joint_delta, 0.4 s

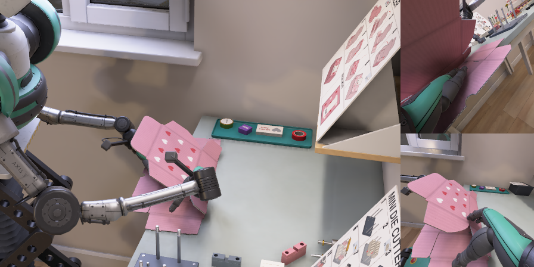R joints 38 17 -29 71 82 -83 -36, 465 -26 848, -46 32 -83, 41 90 13, 96, tips 15 -12 123, 21 100 126, 5 106 126, -13 107 122, -28 105 102. L joints -17 16 -5 111 55 -40 -45, 398 123 754, 25 -29 -92, -75 54 -37, 30, tips 55 -104 74, 27 -143 97, 4 -153 102, -18 -145 97, -40 -123 85. Torso joints 288. Base. Camera 504 -1256 1704, 0 88 -48, 100 1 2

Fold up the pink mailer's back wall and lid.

R444501553542508556779499t500500500i499492501m499500500r500500500l500500500 L506498499493483484517497i500500500m498506506r500509508l500500500 B500500500
